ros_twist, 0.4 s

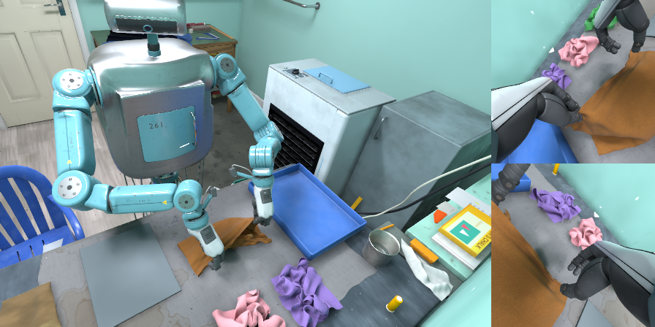R 533 -40 70, -19 0 -98, 97 16 -19, 30, tips 15 24 124, 21 69 125, 4 70 125. L 507 144 99, -21 4 -98, -96 17 21, 0, tips 14 -40 125, 22 -50 126, 4 -49 125. Base. Camera 945 -253 814, -62 46 -64, 53 84 9

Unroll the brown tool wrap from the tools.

right_twist: {linear: {x: -0.013, y: 0.043, z: -0.042}, angular: {x: 0.18, y: 0.08, z: 0.10}}
right_gripper: {position: 0.030}
right_thumb: {thumb_x: 0.000, thumb_y: -0.007, thumb_z: 0.003}
right_index: {index_x: 0.000, index_y: 0.004, index_z: 0.003}
right_middle: {middle_x: 0.000, middle_y: 0.000, middle_z: 0.000}
left_twist: {linear: {x: 0.000, y: 0.000, z: 0.000}, angular: {x: 0.00, y: 0.00, z: 0.00}}
left_gripper: {position: 0.000}
left_thumb: {thumb_x: 0.000, thumb_y: 0.000, thumb_z: 0.000}
left_index: {index_x: 0.000, index_y: 0.000, index_z: 0.000}
left_middle: {middle_x: 0.000, middle_y: 0.000, middle_z: 0.000}
cmd_vel: {linear: {x: 0.000, y: 0.000}, angular: {z: 0.000}}
